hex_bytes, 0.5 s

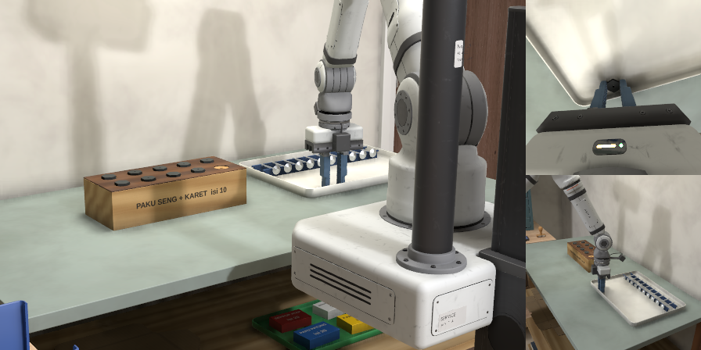R 146 488 1749, 0 100 0, 94 0 35, 23. Base. Camera 506, 0 26 97, 100 0 0

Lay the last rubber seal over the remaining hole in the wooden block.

8077ED6867FF7FE7E4D9E800800800
